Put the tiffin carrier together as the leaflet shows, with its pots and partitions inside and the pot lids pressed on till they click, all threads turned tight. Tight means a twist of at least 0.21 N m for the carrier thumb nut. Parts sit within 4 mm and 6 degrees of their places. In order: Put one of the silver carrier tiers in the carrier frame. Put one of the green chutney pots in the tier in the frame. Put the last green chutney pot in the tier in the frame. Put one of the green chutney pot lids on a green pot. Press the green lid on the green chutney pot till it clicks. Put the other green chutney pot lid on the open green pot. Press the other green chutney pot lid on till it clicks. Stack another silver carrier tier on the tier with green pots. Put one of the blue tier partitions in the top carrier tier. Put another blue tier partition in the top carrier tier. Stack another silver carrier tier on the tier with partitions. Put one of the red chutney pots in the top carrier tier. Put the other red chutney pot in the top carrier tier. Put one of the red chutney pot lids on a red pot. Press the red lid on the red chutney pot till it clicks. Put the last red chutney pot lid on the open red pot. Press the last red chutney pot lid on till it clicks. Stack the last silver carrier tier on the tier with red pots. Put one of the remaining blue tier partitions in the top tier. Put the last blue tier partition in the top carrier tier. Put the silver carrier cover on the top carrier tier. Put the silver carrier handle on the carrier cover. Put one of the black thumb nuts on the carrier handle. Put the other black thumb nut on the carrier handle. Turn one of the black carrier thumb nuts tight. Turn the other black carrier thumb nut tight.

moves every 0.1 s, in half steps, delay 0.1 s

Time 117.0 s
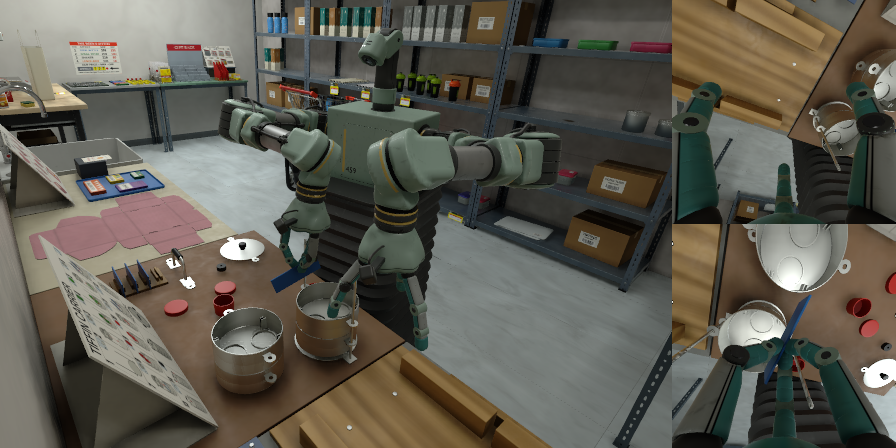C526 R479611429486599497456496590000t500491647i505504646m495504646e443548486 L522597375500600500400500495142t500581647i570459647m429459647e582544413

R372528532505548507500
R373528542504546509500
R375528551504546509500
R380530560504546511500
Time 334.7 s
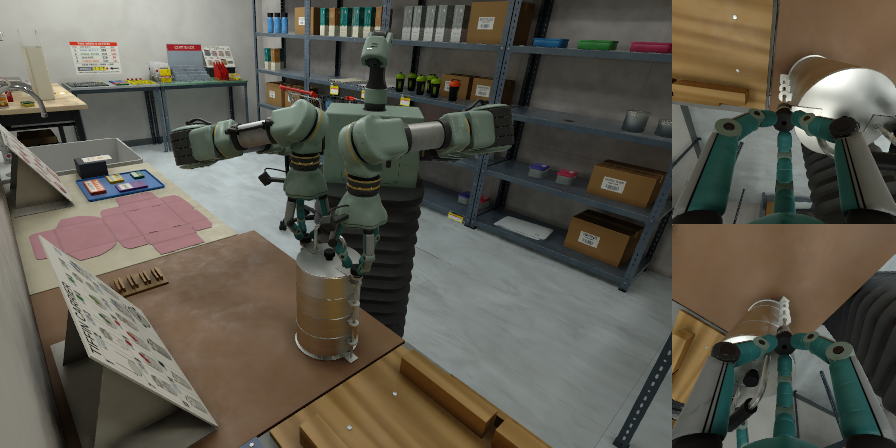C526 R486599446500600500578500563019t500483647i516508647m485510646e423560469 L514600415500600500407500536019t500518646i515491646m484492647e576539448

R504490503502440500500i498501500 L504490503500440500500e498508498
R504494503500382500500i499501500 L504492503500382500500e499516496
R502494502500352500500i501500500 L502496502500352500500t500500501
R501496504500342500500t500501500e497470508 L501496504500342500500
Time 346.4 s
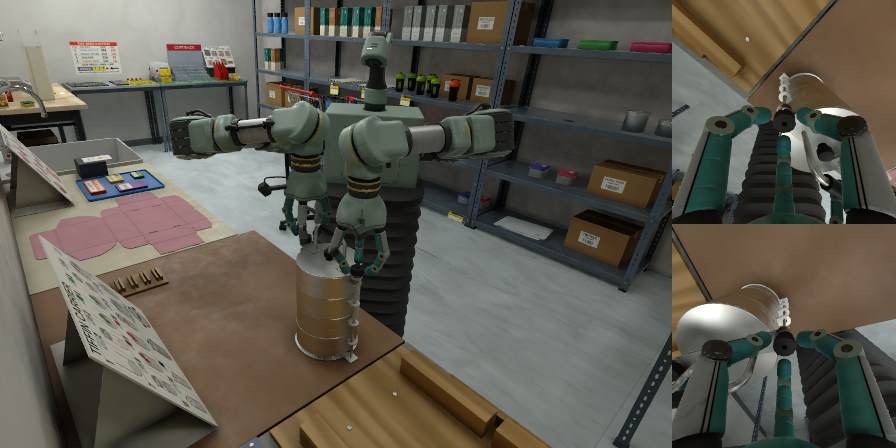C526 R486601446500600500494500600034t500475647i522512647m479513647e422554471 L514601414500600500416500445034t500525646i522488647m478487646e577542447

R501506504
L504500503500488500500
hold
hold
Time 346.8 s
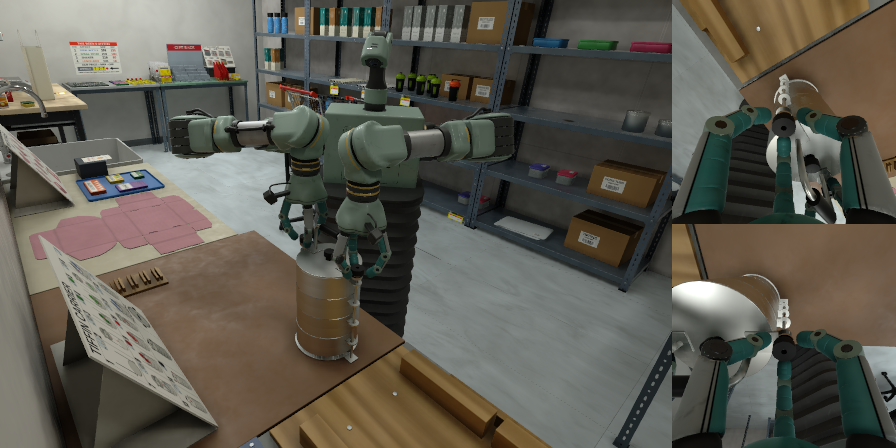C526 R486602446500600500479500598034t500475647i522512647m479513647e422554471 L514602414500600500426500433034t500525646i522488647m478487646e577543447

R502498502500500500500
hold
Rt500506500i495498500m505497500 Lt500496500i496502500m507504500
Lm508505500
Rt500506500i495498500m505497500 L501496504t500496500i496502500m504503500
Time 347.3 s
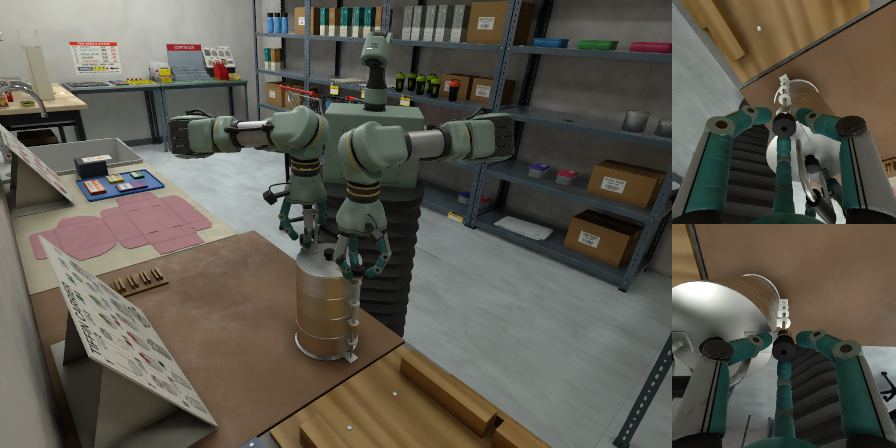C526 R486602446500600500479500598027t500479647i519511647m481511647e422554471 L514602414500600500426500433028t500522646i519489647m482489647e577543447

Ri495497500m501499500 Lt500496500i496502500m499500500
Rt500502499i499499499m503498498 Lt500496500i496502500
Rt500509496i491495495m511493494 Lt500498500i498501500
Rt500514493i485491491m517490490 Lt500495497i492505496m511506495
Rm517490491 Lt500489494i485510491m518511491
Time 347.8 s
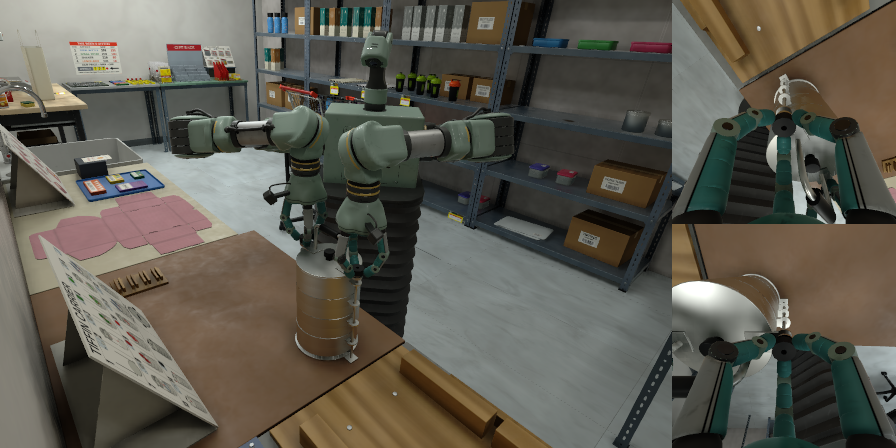C526 R486603446500600500479500598022t500482646i516509646m483510646e422554471 L514602414500600500426500433023t500519646i516490647m483490646e577543447

Lt500484491i479513486m523514486
Rt500512495 Lt500489495i486509491m515509492
R502496502500516500500 L502496502500516502500i486509492
R502496502500546500500m516491492 L502496502500546502500m514509493
R502496502500574500500 L502496500500574500500
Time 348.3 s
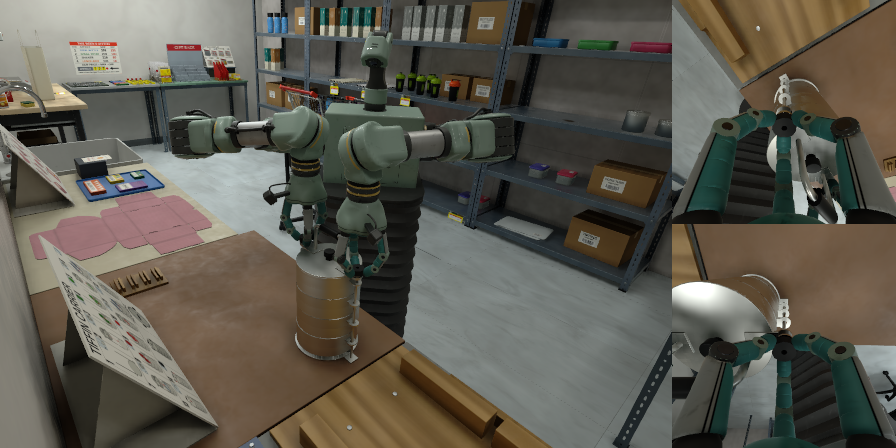C526 R486603446500600500487500599021t500482646i516509646m484510646e422555471 L514602414500600500421500439021t500518646i515490646m484490646e577543447

R502496502500590500500 L502496502500590500500
R502496502500594502500e510526490 L502496502498594500500
R502496502500596502500 L502496502500596502500i488510492m515508492
R502496502500596500500 L502496502500596500500
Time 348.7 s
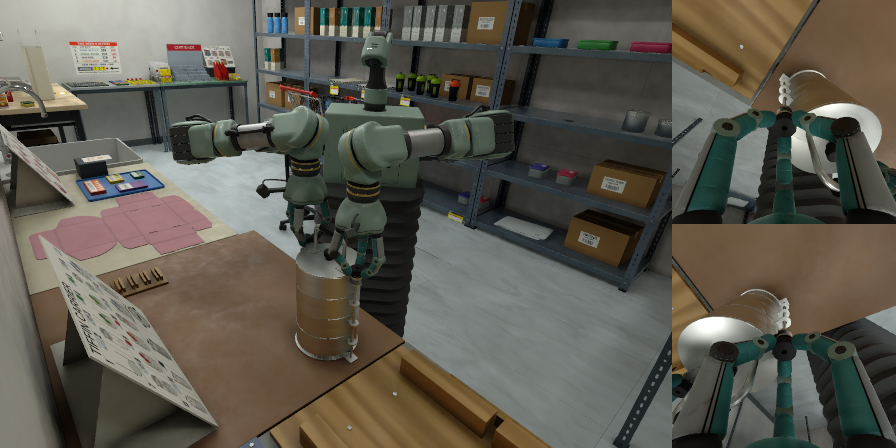C526 R486603446500600500537500593021t500482646i516509646m484510646e422558470 L514602414500600500401500485021t500518646i515490646m483491646e577541447

R502496502500596500500 L502496502500596500500
R502496502500580500500 L502496502498580500500
R502496502500552500500 L502496502500552502500
hold
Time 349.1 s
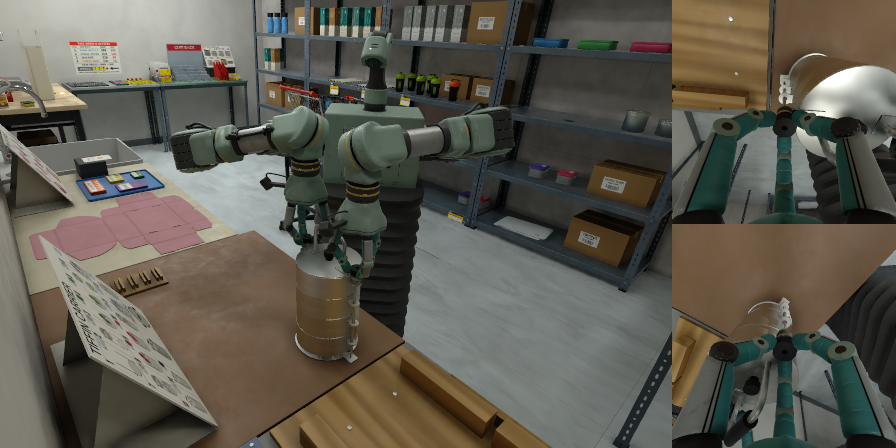C526 R486603446500600500575500566021t500482646i517509646m484511646e423562469 L514602414500600500405500532021t500519646i515491646m483491646e576540448

Ri484493492m514489492 Li488511493
Rt500513494i483493492m515489492
Rt500515493i481492490m517487490 Lt500487494i486512491m517509491
Rt500512494i485493492m514490492 Lt500490495i488510493m514507493
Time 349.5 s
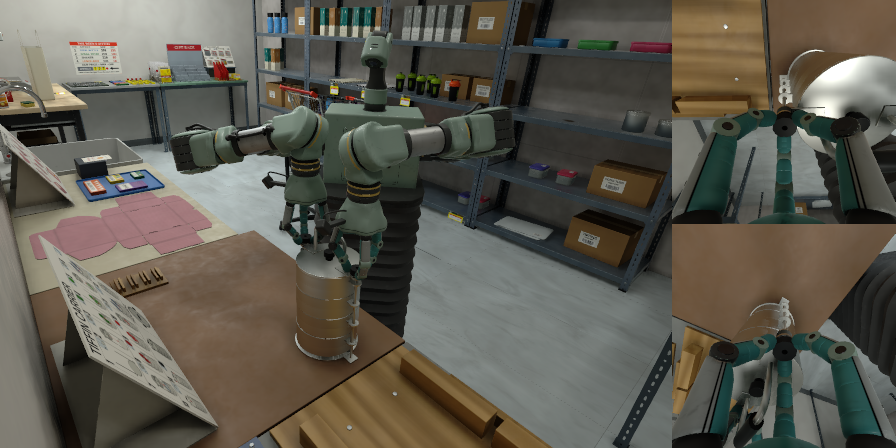C526 R486603446500600500577500564021t500482646i516509646m484510646e423562469 L514602414500600500406500534021t500519646i516491646m483491646e577540448

R503494505t500504499i495497498m505497498 Lt500496499i496503498m505503498
Rt500499500i501500500m499501500 L502494502t500501500i501499500m499500500
Rt500498500i502501500m498501500 Lt500502500i502499500m498499500
R502494502500494500500t500497500i503502500m497502500 L501496504498494500500t500503500i503498500m497498500
R502496502500460502500t500496499i503502499m497502499 L503496505498460500500t500503500
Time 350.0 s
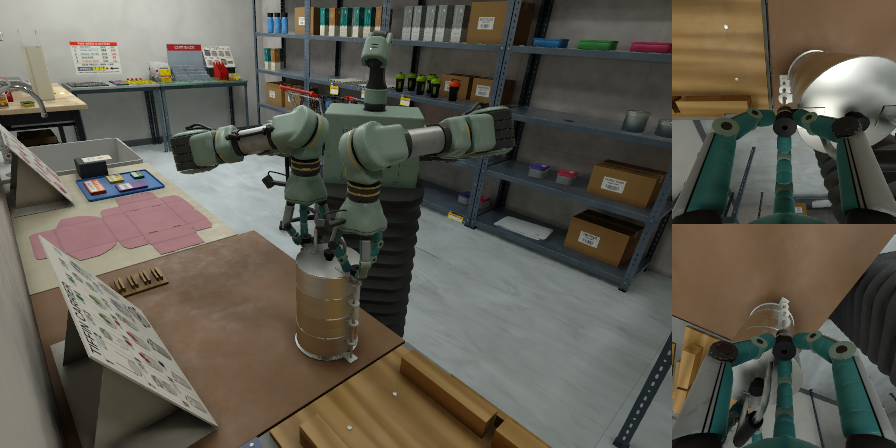C526 R486602446500600500577500564026t500479647i518510646m482511647e423562469 L514602414500600500406499534026t500521646i517490646m481489647e577540448

R502496502500420502500i502501500 L503498505500422500500t500502500i502499500
R502498502500388500500i502501500m498501500 L504498503500390500500i502499500m498499500
R502498502500376500500t500499500 L502500502502376500500t500501500i502499500
R502500502500372500500m499500500 L501500504500372500500
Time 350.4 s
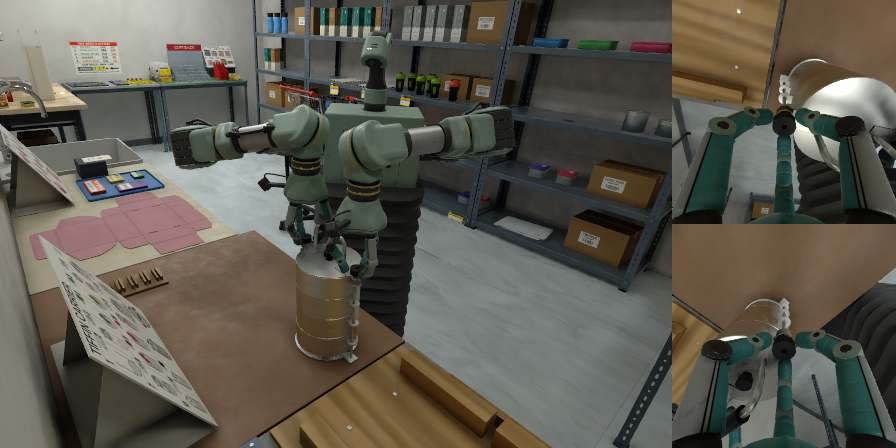C526 R486602446500600500544500590032t500476646i521511646m479513646e422558470 L514602414500600500400500493031t500523646i520488646m479488647e577541447

R502500502500378500500 L501500504500378500500t500501500
R502498502500412500500i500501500 L503498505500412500500t500501500e499514496
R502496502500452500500 L504498503500450500500i501500500
hold
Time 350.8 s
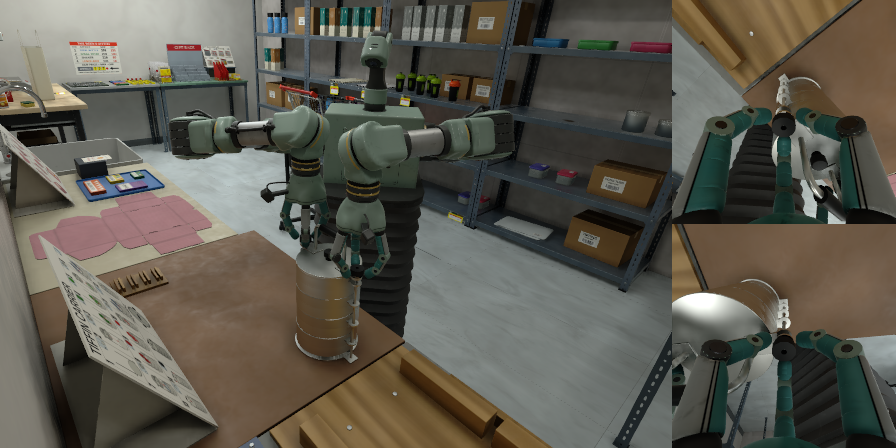C526 R486602446500600500483500599033t500476646i521512646m479513646e422554471 L514602414500600500423500436033t500524646i521488646m478488647e577542447

hold
hold
hold
Rt500504500i494496500m506496500 Lt500496500i493504500m505502500
R504498503i492495500m508495500 Li492505500
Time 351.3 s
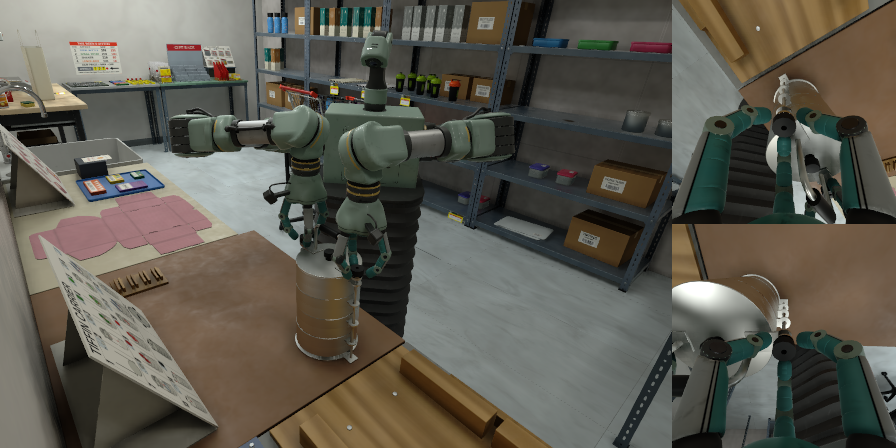C526 R486602446500600500480500598033t500476646i521512646m479513646e422554471 L514602414500600500426500433034t500525646i522488646m478488647e577543447

Rt500504500i497498500m503497500 Lt500496500i496502500m505502500
Rt500504500m499500500 Lt500496500i498501500m505503500
Rt500504501 Lt500499500m501501499
Rt500502499i495497498m505497498 Lt500495498i491505496m508505496
Rt500507496i486492494m514491493 Lt500490495i485509492m514508492
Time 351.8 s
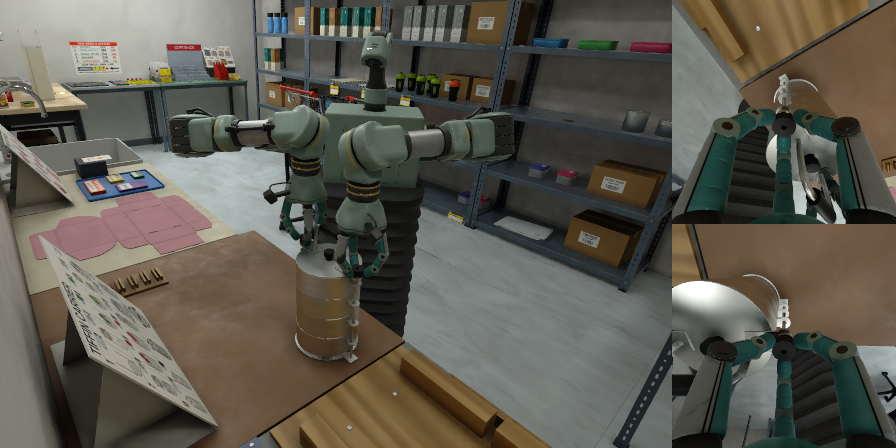C526 R486602446500600500480500598024t500481647i517510646m482511647e422554471 L514602414500600500426500433023t500520646i516491647m483490647e577543447

Rt500510494i483490491m518489491 Lt500489495i483510491m516509492
R502498502500516500500i484491492m516491492 L502496502500516500500
R502496502500546500500t500511495i484491491m517491491 L502496500500546500500m515508492
R504496503500574500500i483491491e503526492 L502496500500574500500
R502496502500590500500t500512495m516489491 L502496500500590500500
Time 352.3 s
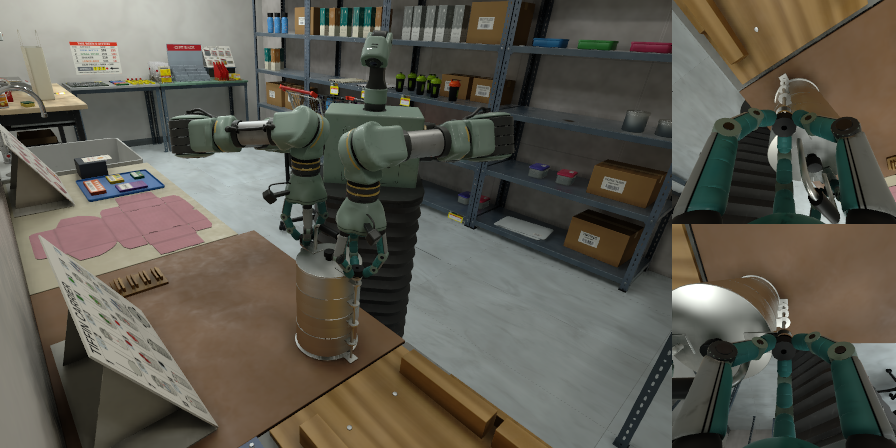C526 R486602446500600500492500600021t500481646i517509646m485511646e422555471 L514602414500600500418500443021t500519646i515491646m483492646e577542447

R502498502500596500500t500512494i482492490 L502496502500596500500
R502498502500596500500i481492490m516488490 L502496502500596500500i486509492m517505492
R502496502500596500500t500513494 L502496502500596502500
R502496502500596500500i480491490m517487490 L502496502500596502500
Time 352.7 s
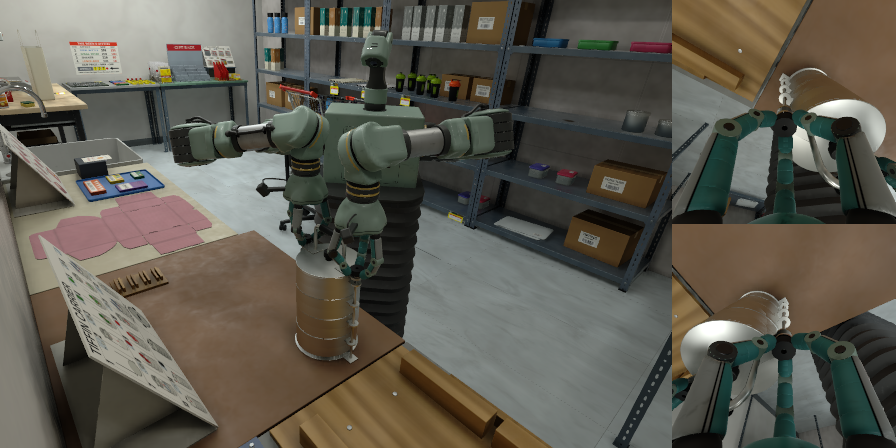C526 R486602446500600500544500590021t500482646i517508646m485511646e422559470 L514602414500600500400500493021t500519646i515491646m483492646e576541448

R502496502500580502500i480491489 L502496502500580502500
R502496502500552502500t500514493m518486489 L504496503500552500500
Ri478490488m519486488 Li486510492m517504492
Rt500515493m519485488 Lt500489495i485511491m518505491
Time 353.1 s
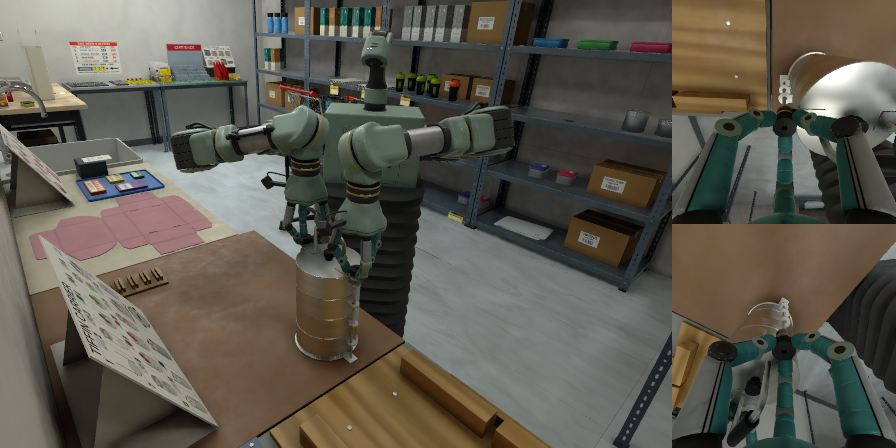C526 R486602446500600500576500565021t500482646i517508646m485511646e423561469 L514602414500600500406500534021t500519646i515491646m483492646e576540448

Lt500487494i483512490m520506490
Lt500485493i481513488m522507488
Rt500511494i483493491m514488491 Lt500488494i485510491m517506491
Rt500504499i494497498m505496498 Lt500496498i495504497m506502497
R502494502t500499500i501500500m499500500 L502494502t500501500i501500500m499500500
Rt500498500i502501500m498501500 Lt500502500i502499500m498499500
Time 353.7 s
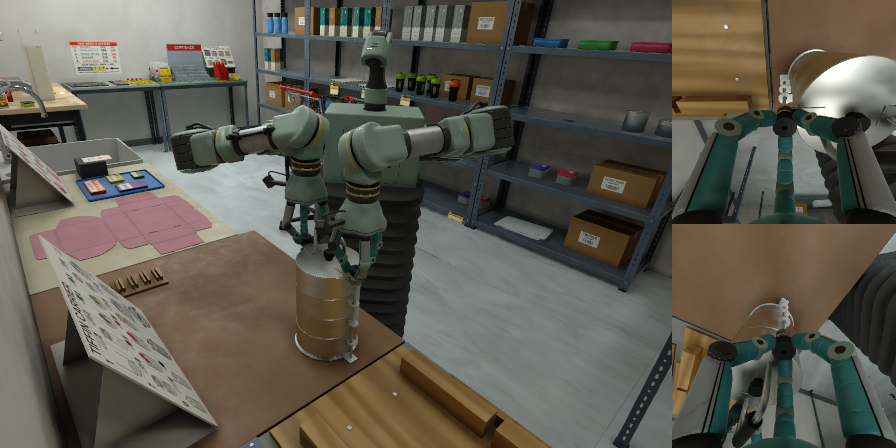C526 R486602446500600500577500564023t500481646i518509647m484511647e423561469 L514602414500600500406500535023t500521646i516491646m482492646e576540448

R502496502500494500500t500497500i502502500m497501500 L501494504500494500500t500503500i503498500m497498500
R502496502500460500500t500497499i502502499m498501499 L501496504500462500500t500503500i503498500m498498500
R502498502500420500500t500498500 L501498504500422500500
R502498502500388500500i502501500m498501500 L502500502500390500500t500501500i503498500m499498500e499518496
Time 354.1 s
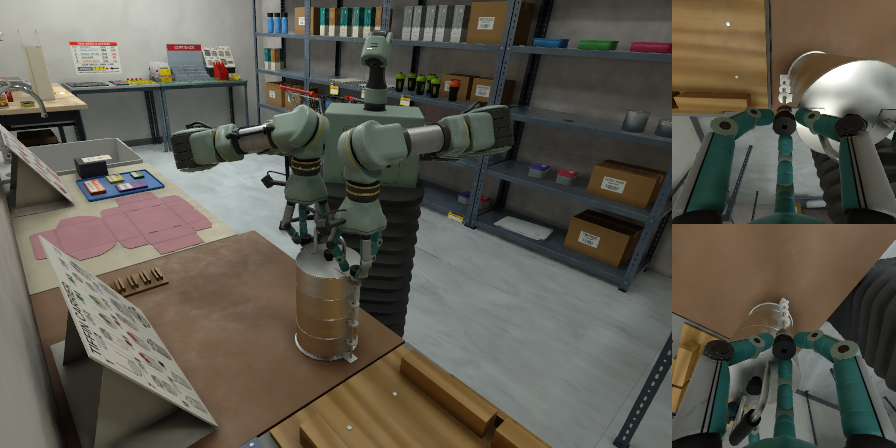C526 R486602446500600500565500576029t500477646i520511646m482512646e423560469 L514602414500600500402500519030t500524646i519489647m479490647e576540448

R504500503500376500500t500499501i502501501m497500501 L504500503500376500500
R504498503500374500500t500498501i501501501 L504500503500372500500t500501500i502499500m499498500
R504498503500380500500i501501500 L501498504500378500500
R502498502500412500500m499500500 L501498504498412500500m500499500
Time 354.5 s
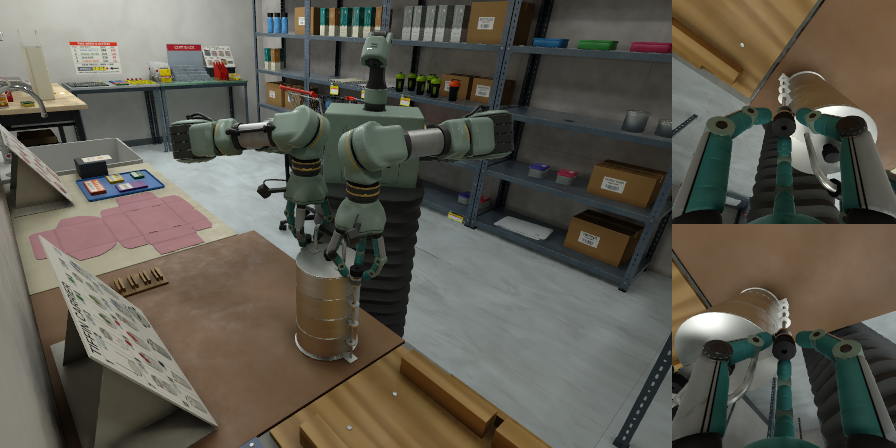C526 R486602446500600500502500600033t500476647i521512647m479512647e422555471 L514602414500600500413500451034t500525646i521488647m478488647e577542447

L501498504500450500500
hold
L504498503500496500500
hold
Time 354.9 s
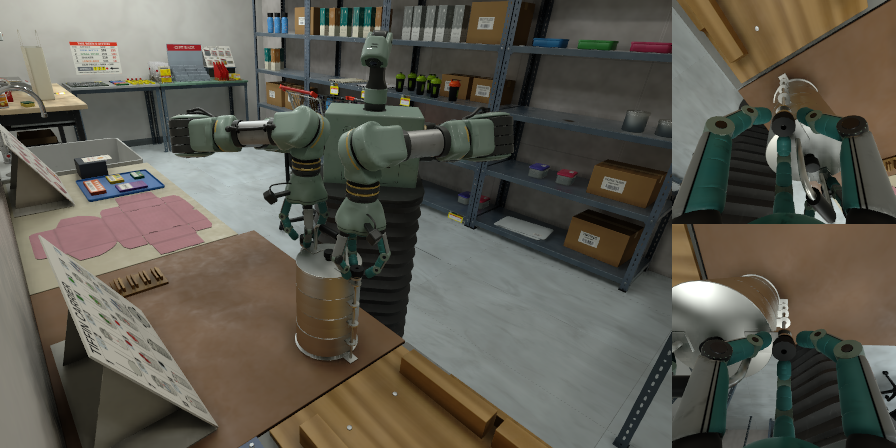C526 R486602446500600500480500598033t500475647i522512646m479512647e422554471 L514602414500600500425500434034t500525646i521488647m478487647e577543447

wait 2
Rt500505500i493497500m504497500 Lt500492500i496503500m504502500
Ri492496500 Lt500490500
R502496502500498500500t500506500i496498500m505497500 Lt500496500i496502500m504503500
Rt500505500i501500500m505498500 Lt500501500i495502500m504503500
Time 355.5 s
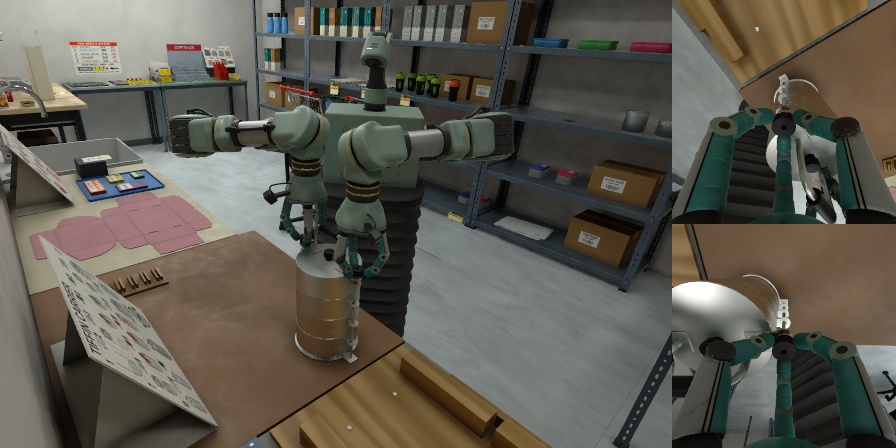C526 R486602446500600500481500598025t500480647i517510647m482510647e422554471 L514602414500600500425500434025t500519647i518490647m482489647e577542447

Rt500501499i498499499m502499499 Li498501500m504503500
R504498503t500507496i489494495m509495495 Lt500496499i497502499m503502499
Rt500510495i486492493m513492493 Lt500490496i490506494m510505494
Rt500512495i485491492m514492492 Lt500485494i484508491m516508491
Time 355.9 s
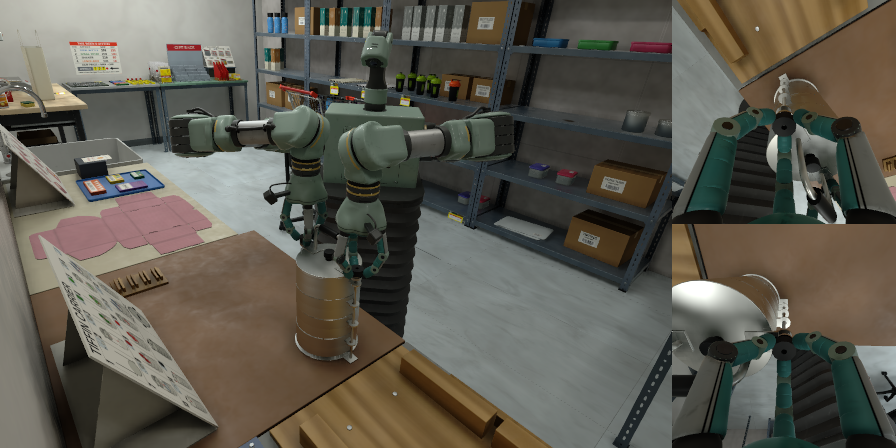C526 R486602446500600500480500598022t500481646i516509646m483510646e422554471 L514602414500600500425500434023t500520647i517491647m483491647e577542447

R504496503498516500500t500512495i485492492m515491492 L502498502500516500500t500487494
R504496503498546500500 L502496502500544500500
R504496503498574500500t500511495e501526494 L502496500500574500500
R502496502500590500500i484493492m514490492 L504496503500590500500t500488494i485509491m516509491
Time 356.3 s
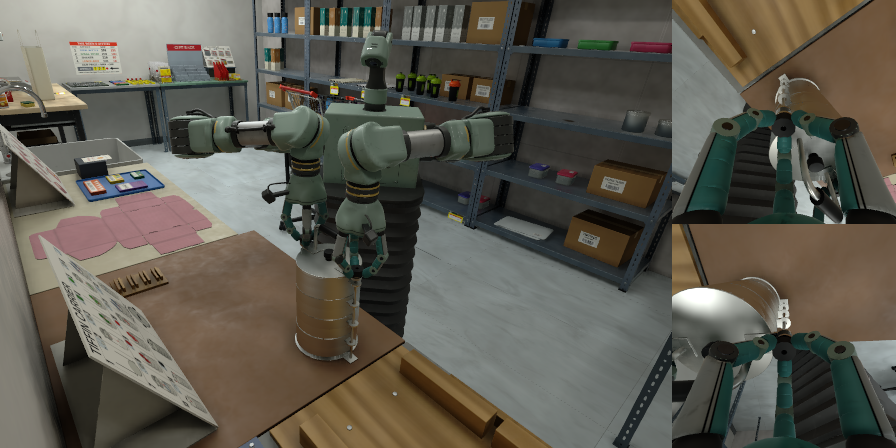C526 R486602446500600500498500600021t500482646i517507646m484511646e422555471 L513602414500600500414500449021t500518646i515490646m483492646e576542447

R502496502500596500500t500512494i481493491m515488491 L504496503500596500500t500488495i487510493m516507492
R502496502500596500500t500514493i478493489m517486489 L504496503500596500500m517506492
R504496503500598500500t500516492i476492487m519485487 L504496503500596500500t500486494i487512492m520506491
R504496503500596500500m518484487 L504496503500596502500t500485493i485514490m522506489
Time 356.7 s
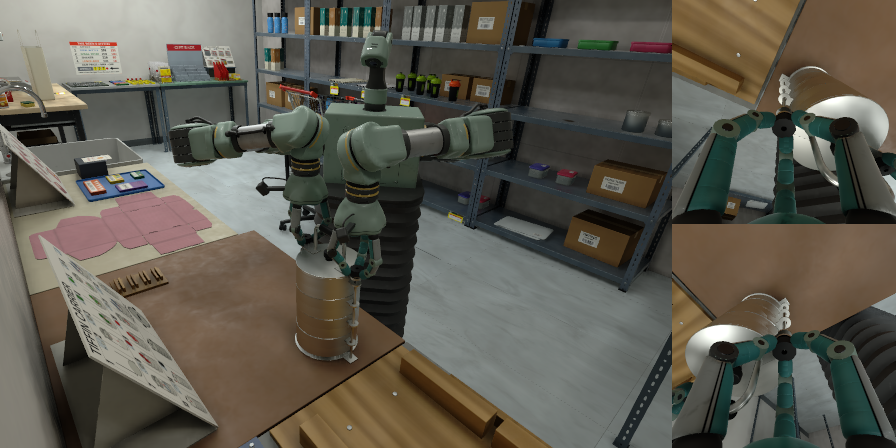C526 R486602446500600500550500587021t500482646i517507646m485511646e422559470 L513602414500600500400500500021t500518646i514489646m482493646e576541448

R504496503500580500500 L504496503500580502500t500483491i483515488m524507487
R504496503500552500500i476493487 L504496503500552502500
Lm525506487
R502496502 L504496503498508500500i483516488
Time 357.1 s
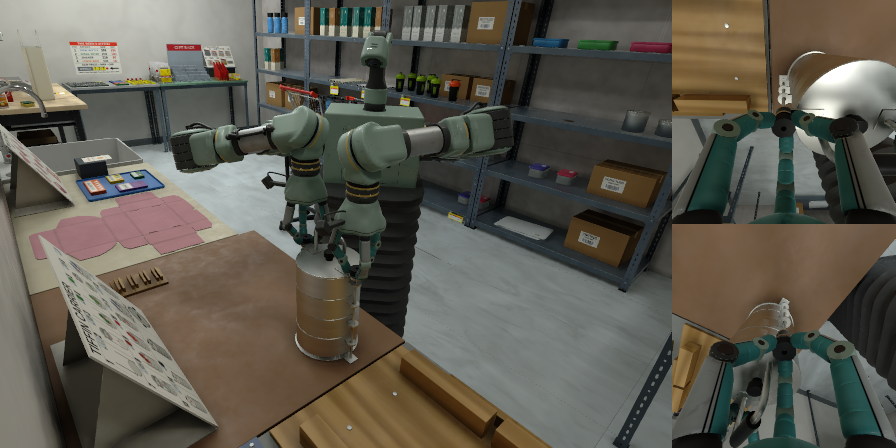C526 R486602446500600500577500564020t500483646i517507646m485511646e423561469 L513603414500600500406500534021t500518646i514489646m482493646e576540448

hold
Ri476494487m518483487
Rt500511494i482493491m514488491 L504496503500500500500t500488494i487511492m519504491
R502494502t500504499i493498498m505495498 L504494501t500496499i496505498m507501498
Rt500499500i501500500m499500500 Lt500501500i501500500m499500500
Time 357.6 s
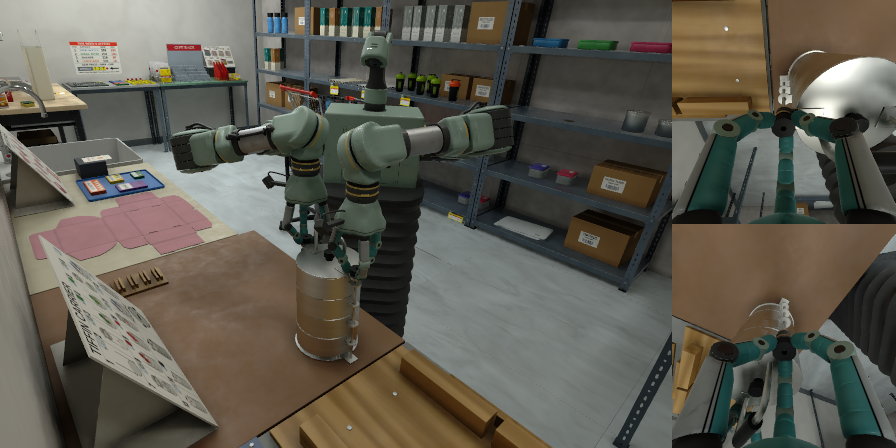C526 R486602446500600500577500564021t500483646i517507646m484511646e423561469 L513602414500600500406500535021t500518646i514489646m482493646e576540448

Rt500498500i502501500m498501500 L504494503t500502500i502499500m498499500
R502496502500494500500t500497499i503502499m498501499 L504494503500494500500t500502499i503498499m498498499
R504496503500460500500t500496499i503502499m497501499 L504496503500460500500t500503499i503498499m498497499
R504496503500422500500t500497500 L504498503500422500500i503498500m498498500
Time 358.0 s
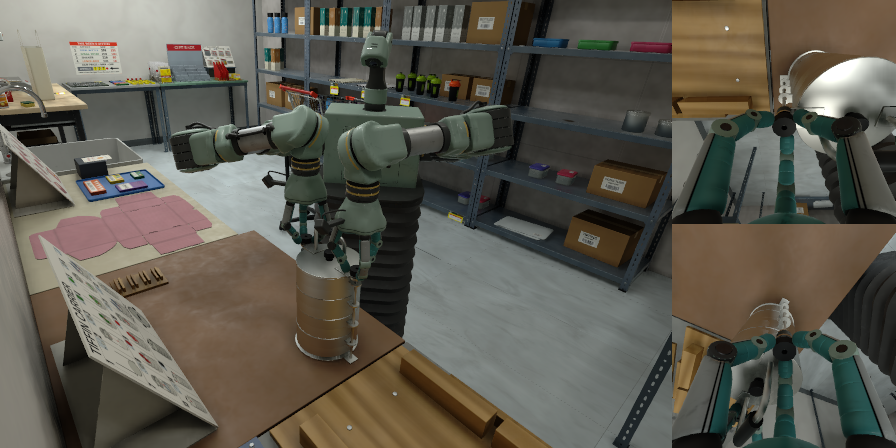C526 R486602446500600500576500565027t500480646i520509646m482513646e423561469 L514602414500600500406500534027t500521646i516487646m480492646e576540448

R504498503500390500500 L501500504500390500500e497516495
R504498503500378500500t500498501i501502501 L501500504500378500500i502500501m500498501
R504498503500374500500m499500501 L501500504500374500500t500501501i502501501
R504498503498378500500i500502501m499499501 L503498505500378500500i502501501m500498501
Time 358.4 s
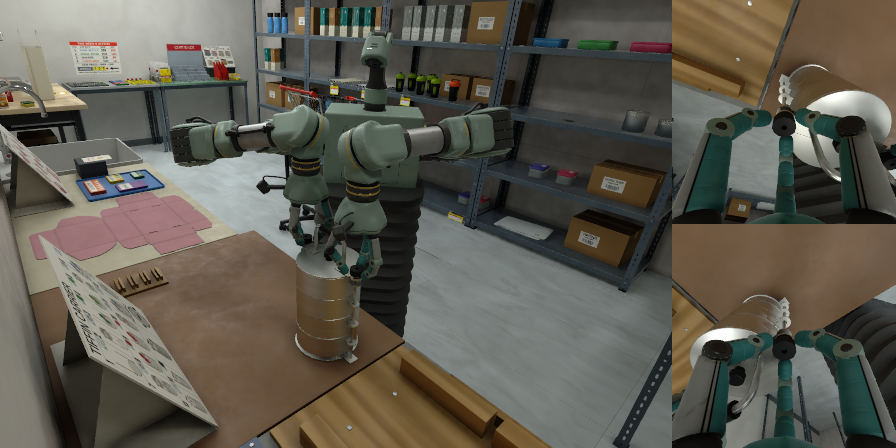C526 R486602446500600500528500596032t500477646i522511646m480513646e422556470 L514602414500600500403500477032t500523646i519486646m478490646e576541447

R502498502498412500500t500499500 L504498503500412500500i502501500m500498500
R502498502498450500500 L503498505500450500500t500501500
hold
hold
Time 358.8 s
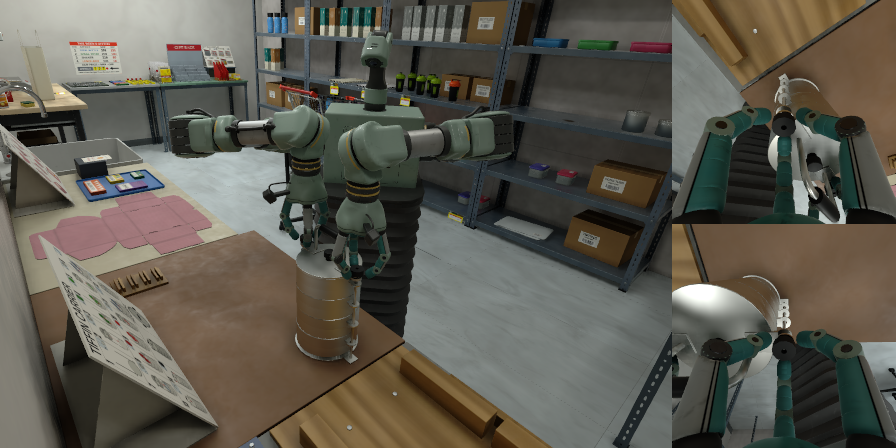C526 R486602446500600500481500598033t500475646i522512647m479512647e422554471 L514602414500600500424500435034t500525647i521487646m478488647e577542447

hold
hold
Rt500504500i495498500m505497500 Lt500495500i493504500m504502500
Li492505500
Rt500504501i495497500m505497500 Lt500495500i496503500m504502500
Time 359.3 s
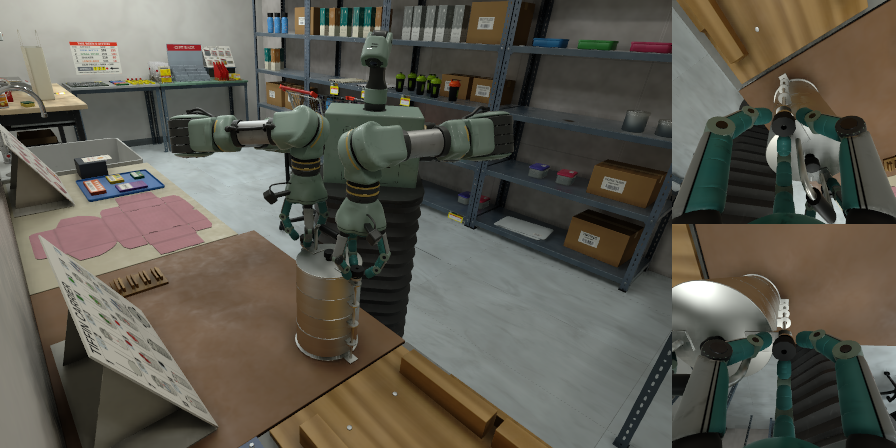C526 R486602446500600500481500598027t500478646i519511647m482511647e422554471 L514602414500600500425500434027t500522647i518489647m480489647e577542447

Rt500504501i495497500m505497500 Lt500495500i501500500m505503500
Rt500505500m501499500 Lt500499500
Rt500504498i494497497m506496497 Lt500498499i497502499m501501499
Rt500510494i486492492m515491491 L502498502t500492496i489507495m509505495
Rt500513493i483490490m519489489 Lt500486493i482510491m515509491
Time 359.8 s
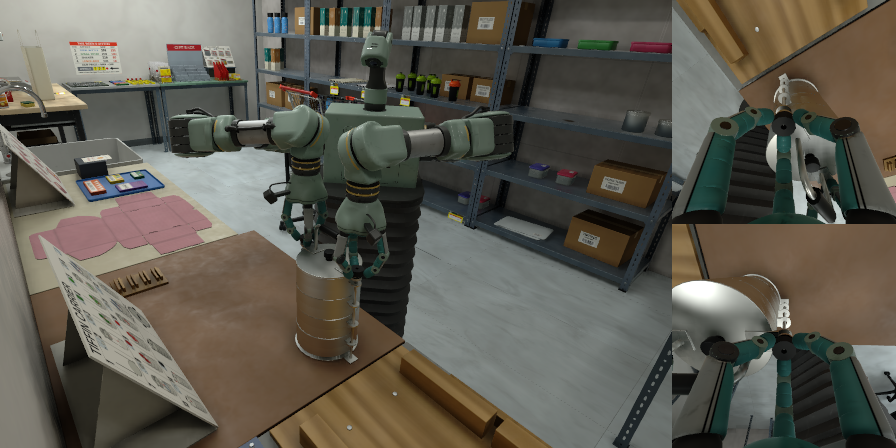C526 R486602446500600500481500598023t500480647i516510647m483510647e422554471 L514602414500600500425500434024t500520647i518490647m483490647e577542447

R504498503500516500500t500511495i486492492m516491492 L502496502500516500500t500487494
R502496502500546500500t500511495i485492492m516491492e503518494 L502496500500546500500
R502496502500574500500m516491491 L502496500500574500500m515509492
R502496502500590500500 L502496500500590500500t500487494i484511491m517509491
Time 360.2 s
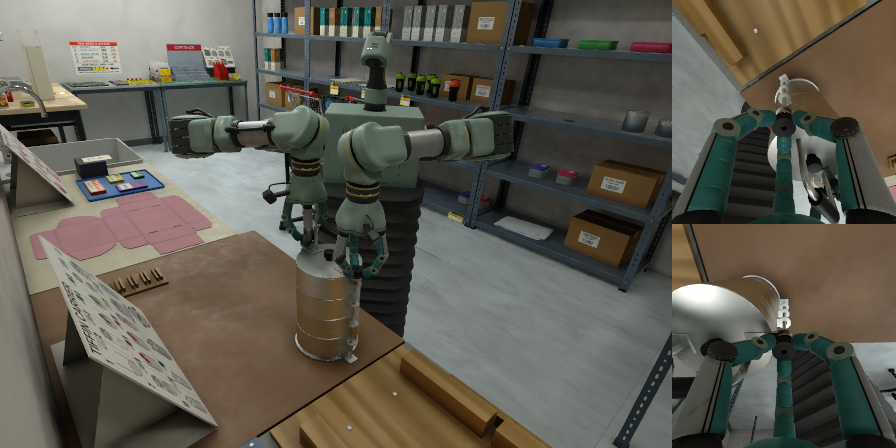C526 R486602446500600500493500600021t500481646i517508647m485510647e422556471 L514602414500600500417500444021t500519646i515489646m483492646e576542447

R502496502500596500500i483495491m514489491 L502496502500596502500t500485493i484514490m521509489
R502496502500596500500t500512494i480497490m515485490 L502496502500596502500t500484492i484517488m524507487
R502496502500596500500t500513494i477498489m515481489 L504496503500596502500t500484492i485518488m525505487
R502496502500596500500t500515493i474498488m517479487 L503496505500596500500i486519488m525503487
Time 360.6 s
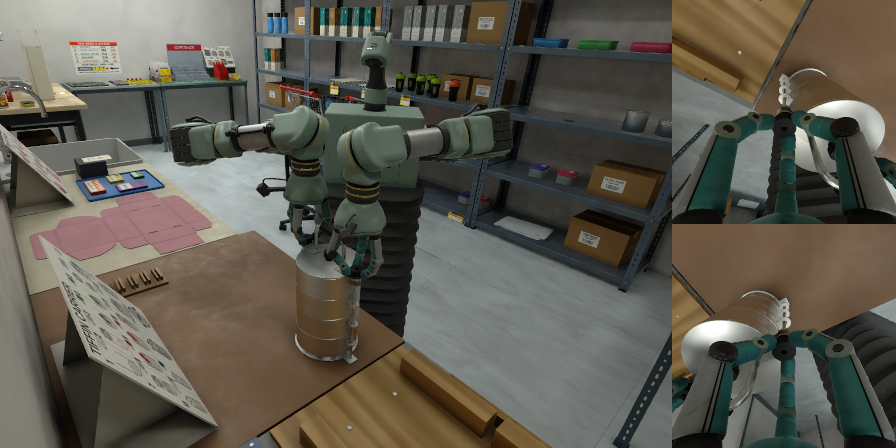C526 R486602446500600500544500590021t500482645i518504646m487514646e422559470 L513602414500600500400500494021t500518646i512488646m481496646e576541448

R502496502500582500500i474498487 L503496505498582500500
Rt500514493i474499487m516478486
R504496503500524502500i473499487 L504496503500524500500i487520488m526502488
Ri473500487m515477486
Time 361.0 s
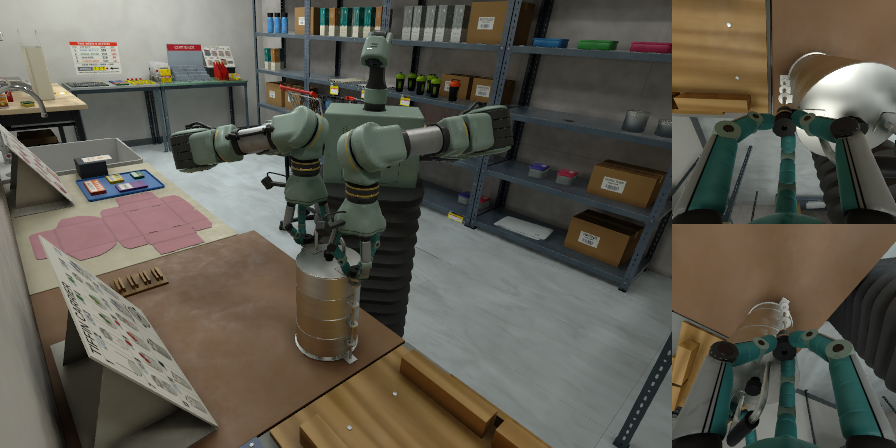C526 R486602446501600500576500564020t500483645i517505646m487514646e423561469 L513603414500600500406500534020t500518646i513488646m482496645e576540448

Lt499483492i487522488m526501488
R502496502500502500500i473501487m515476486 L504496503500502500500
Lt499483492m525500488
Rt500510495i479497490m515483490 Lt499487494i486513491m518504491
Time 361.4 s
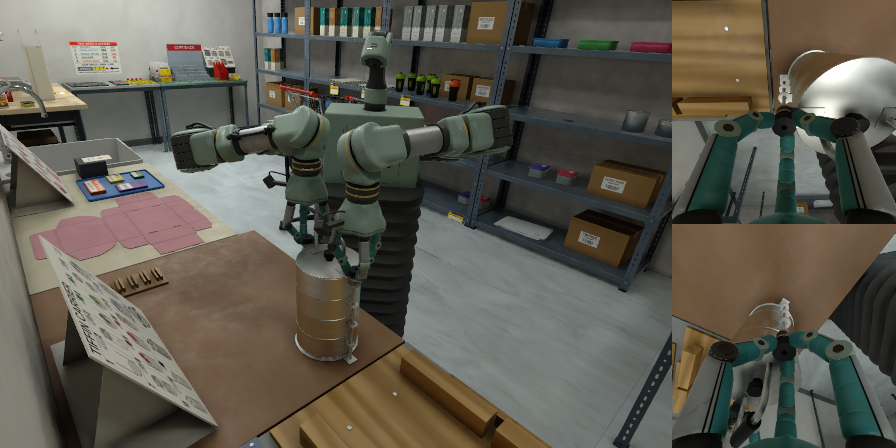C526 R487602446500600500577500564020t500483645i517506646m486513646e423561469 L513603414500600500406500535020t500518646i514489646m483495646e576540448

R502494500t500504499i493500498m505493498 L504494503t500496498i496506497m507500497
Rt500499500i501499500m500501500 Lt500501500i500499500m499500500
Rt500498500i502501500m499501500 Lt500502500i502499500m498499500
R502496502500496500500t500497499i502501499m498501499 L504494503500496500500t500503500i503499500m497498500
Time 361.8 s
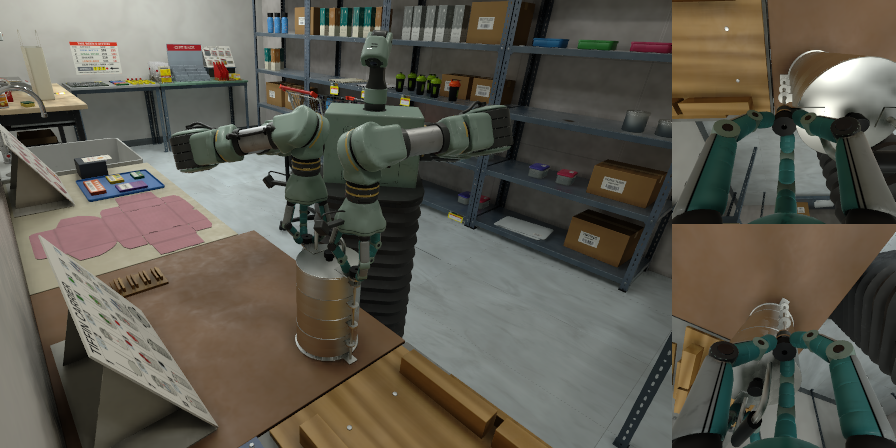C526 R486602446500600500578500563023t500482646i519506647m485515647e423561469 L513602414500600500407500536023t500520646i515487647m481495646e576540448

R504496503500468500500t500496500i503502499m497501499 L504496503500466500500t500503500i503499500m497498500
R504498503500434500500t500497500m497501499 L502498502500434500500e496512497
R504498503500406500500i503502500m497501500 L501498504500408500500i503499500m498498500
R504498503500396500500t500498500i501503500m497499500 L499500504500396500500t500501500i503500500m499496500
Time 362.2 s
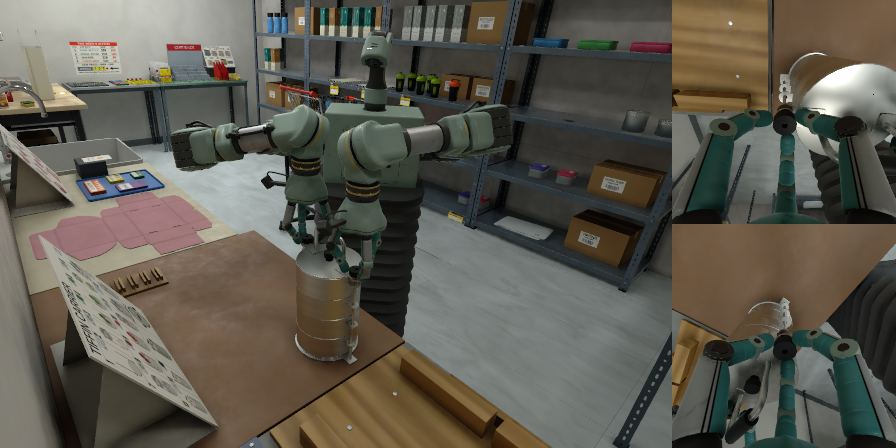C526 R487602446500600500563500578030t500478646i521508646m482516646e423559470 L514602413500600500401500516030t500523647i518486647m479493646e576540448

R504498503500394500500t500498501i500503501m497498501 L502500502500394500500t500501500i503501500
R503498505500398502500t500498501i499503501m498497500 L500500502500398500500m500496501
R504498503500426500500 L502498502500426500500t500501500
hold
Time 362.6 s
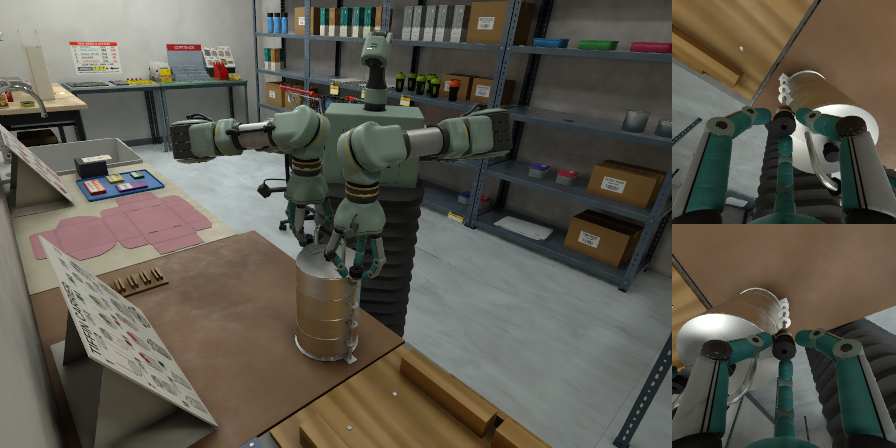C526 R487602446500600500510500600033t500476646i522511647m479514647e422555470 L513602413500600500409500459033t500524647i521487647m478489646e576542447

R502498502500486500500i500501500
hold
Rt500499500
hold
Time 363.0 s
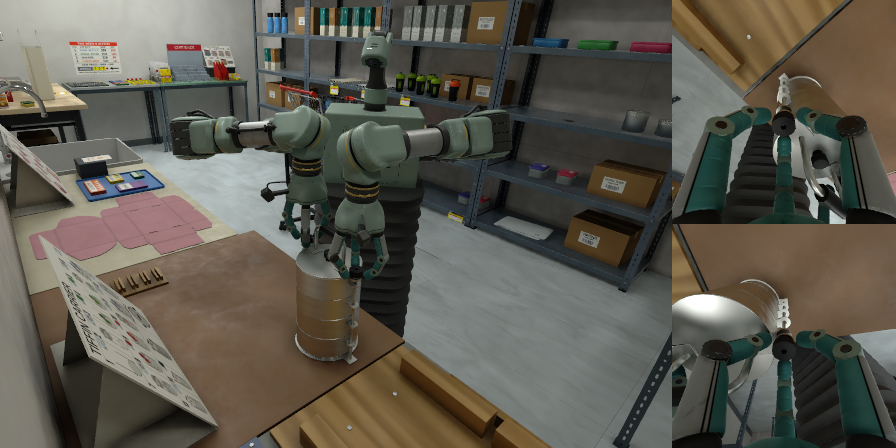C526 R487602446500600500498500600034t500475646i522512647m479513646e422554471 L513602413500600500414500449034t500525647i521487647m478488647e576542447

Rt500505500i495497500m504497500 Lt500495500i496503500m505502500
Rt500505500
Rt500505500i495497500 Lt500495500i496503500m505503500
Rt500505500i495497500m504497500 Lt500495500i495503500m505503500
Rt500505500i499500499m499500500 Lt500499499i498501499m502501499
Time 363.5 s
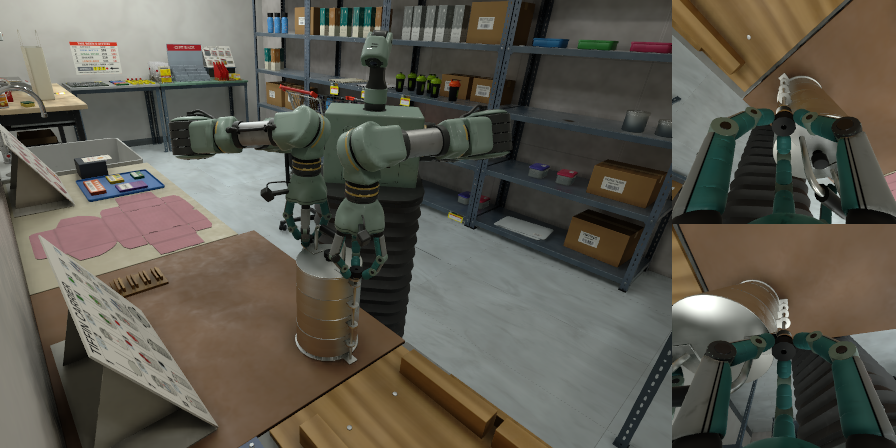C526 R487602446500600500498500600024t500480647i517510647m482511647e422554471 L513602413500600500414500449025t500520647i518490647m482490647e576542447

Rt500505498i491495496m508496497 Lt500494497i492505496m508505496
Rt500511494i483491490m516491491 Lt500489494i485508491m515509491
Rt500516491i477487486m522487487 Lt500485493i482511489m519511489
R504496503500512500500e505512495 L502496502498510500500t500486494
R504496503500532500500i479488487 L502496500498532500500t500490495i486508492m515508492
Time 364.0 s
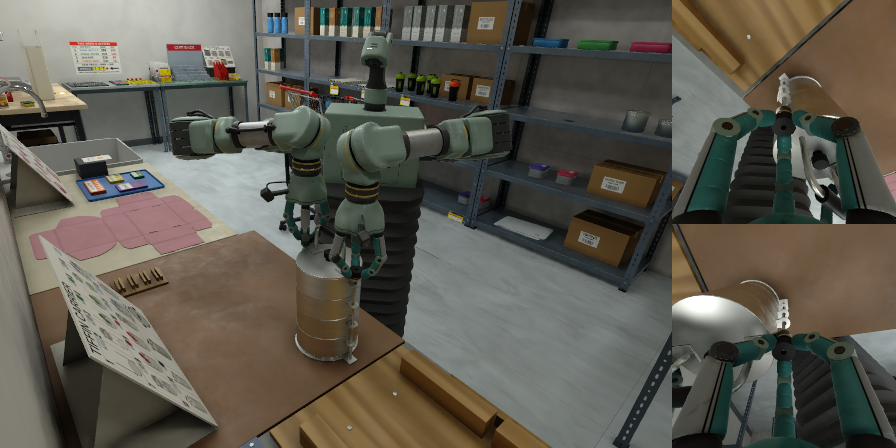C526 R487602446500600500498500600021t500482646i516509646m483510646e422555471 L513602413500600500414500449021t500518646i516491646m484491646e576542447

R504496503500552500500 L502496500500552500500
R504496503500564500500i478490487 L504496501500564502500m515507492
R502496502500568500500 L504496501500568502500t500488495i485511492m519506491
R502496502500570500500i477492487m517484488 L504496503500568502500t500486494i485514490m522505489
